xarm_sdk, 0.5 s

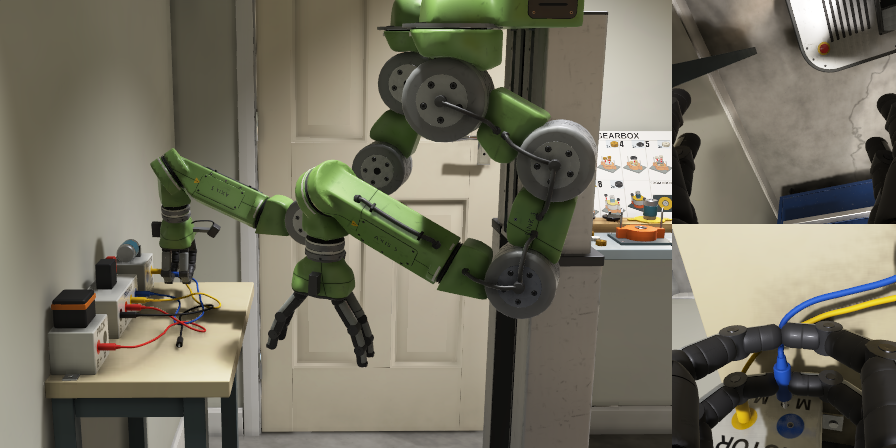R 548 -398 34, 0 -24 -97, 7 97 -24, 0, tips 18 -8 131, 18 5 132, -18 9 129, -18 -11 129. L 257 113 76, 4 -9 -100, -93 35 -7, 126, tips 18 74 147, 18 -74 147, -18 -74 147, -18 74 147. Base. Camera 282 1348 550, -4 -97 -22, -100 4 1
right.set_servo_cartesian([547.6, -397.9, 34.4, -166.4, 1.2, 175.9])
right.set_gripper_position(0)
right.move_thumb(18.1, -7.5, 131.0)
right.move_index(18.4, 5.3, 132.0)
right.move_middle(-18.4, 9.3, 128.8)
right.move_ring(-18.4, -11.1, 128.6)
left.set_servo_cartesian([256.6, 112.7, 76.2, -176.2, -4.0, -110.9])
left.set_gripper_position(850)
left.move_thumb(18.4, 74.0, 146.6)
left.move_index(18.4, -74.1, 146.5)
left.move_middle(-18.4, -74.1, 146.5)
left.move_ring(-18.4, 74.1, 146.5)
base.move(0.0, 0.0, 0.0)

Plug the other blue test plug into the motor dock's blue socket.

right.set_servo_cartesian([556.1, -397.5, 32.4, -166.5, 0.6, 177.4])
right.move_thumb(18.2, 15.7, 110.2)
right.move_index(18.4, -28.0, 97.0)
right.move_middle(-18.4, -21.6, 102.9)
right.move_ring(-18.4, 19.8, 102.5)
left.set_servo_cartesian([256.7, 112.8, 76.1, -176.2, -4.0, -110.9])
base.move(0.2, 0.0, 0.0)
